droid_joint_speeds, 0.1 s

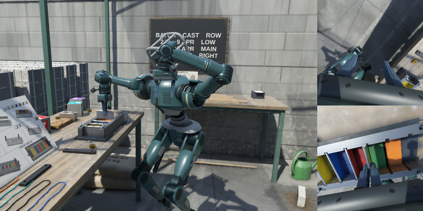R joints 110 55 -98 116 -76 92 118, 396 -218 107, 0 0 -100, -84 -54 0, 6. L joints 136 52 -104 97 -59 109 -81, 401 267 277, -1 0 -100, 79 -62 0, 64. Torso joints 258. Base. Camera 1289 1005 475, -74 -64 -21, -66 75 2

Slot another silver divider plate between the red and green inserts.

[-0.04, 0.00, -0.02, 0.01, -0.04, -0.03, 0.01, 1.00, 0.00, 0.00, 0.00, 0.00, 0.00, 0.00, 0.00, 0.42, 0.000, 0.000, 0.000, 0.00]
